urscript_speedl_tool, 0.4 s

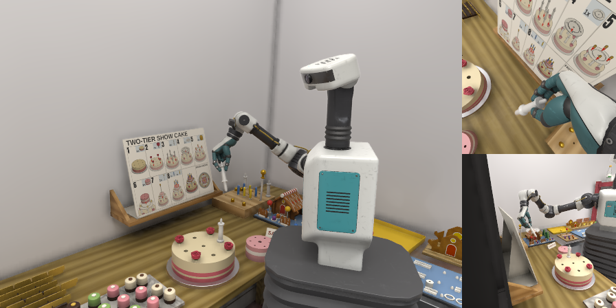R -19 421 1407, 15 91 -40, -94 26 23, 6, tips 15 35 124, 24 58 125, 6 54 126, -10 43 56, -22 41 51. Base. Camera 691, 1 25 97, 100 -4 0

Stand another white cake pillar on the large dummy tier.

speedl(in_tool([0.134, -0.021, 0.049, 0.04, -0.15, -0.68]), a=5)
rq_move(255)
set_thumb([0.000, 0.000, 0.000])
set_index([0.000, 0.000, 0.000])
set_middle([0.000, 0.000, 0.000])
set_ring([0.000, 0.000, 0.000])
set_little([0.000, 0.000, 0.000])
set_base([0.000, 0.000, 0.000])
